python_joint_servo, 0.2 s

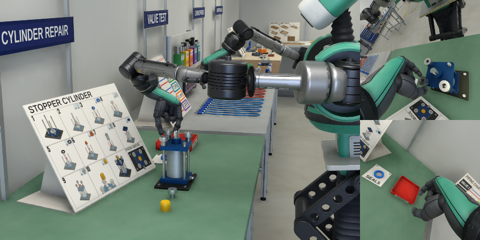R joints 55 78 -29 128 71 -85 43, 447 -288 230, 0 0 -100, 100 -1 0, 23, tips 15 20 124, 15 73 125, 6 44 75, -10 40 66, -22 39 60. L joints 98 18 -91 53 128 -100 -103, 522 67 150, 0 -1 -100, 78 63 0, 17, tips 14 -24 125, 15 -69 126, 6 -43 74, -10 -40 66, -22 -40 59. Torso joints 269. Base. Camera 178 1563 525, 20 -96 -22, -98 -20 0
right.servo_j([0.968, 1.357, -0.501, 2.227, 1.234, -1.490, 0.755])
right.gripper.move(0.023)
right.move_thumb(0.015, 0.020, 0.124)
right.move_index(0.015, 0.073, 0.125)
right.move_middle(0.006, 0.044, 0.075)
right.move_ring(-0.010, 0.040, 0.066)
right.move_little(-0.022, 0.039, 0.060)
left.servo_j([1.706, 0.317, -1.584, 0.920, 2.232, -1.752, -1.796])
left.gripper.move(0.017)
left.move_thumb(0.014, -0.024, 0.125)
left.move_index(0.015, -0.069, 0.126)
left.move_middle(0.006, -0.043, 0.074)
left.move_ring(-0.010, -0.040, 0.066)
left.move_little(-0.022, -0.040, 0.059)
torso.move(0.269)
base.move(0.000, 0.000, 0.000)

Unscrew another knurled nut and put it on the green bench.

right.servo_j([0.970, 1.353, -0.502, 2.229, 1.232, -1.494, 0.758])
right.move_index(0.015, 0.072, 0.125)
right.move_middle(0.007, 0.044, 0.074)
right.move_little(-0.021, 0.039, 0.060)
left.servo_j([1.704, 0.275, -1.585, 0.871, 2.208, -1.816, -1.883])
left.move_thumb(0.015, -0.024, 0.125)
left.move_middle(0.006, -0.043, 0.073)
left.move_ring(-0.010, -0.040, 0.065)
left.move_little(-0.021, -0.040, 0.060)
